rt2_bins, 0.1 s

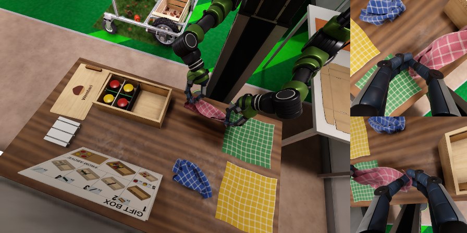R 390 -183 201, 40 13 -91, -8 -98 -18, 0, tips 0 -5 146, 12 4 147, -12 7 147. L 434 -11 194, 30 -27 -92, -70 -71 -2, 0, tips 0 4 145, 12 -1 147, -12 -6 146. Base. Camera 777 -179 813, -41 -8 -91, -34 94 7

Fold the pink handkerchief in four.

0 130 128 136 127 125 127 255 128 128 128 128 128 128 128 128 128 128 129 136 123 124 128 255 128 128 128 128 128 128 128 128 128 128 128 128
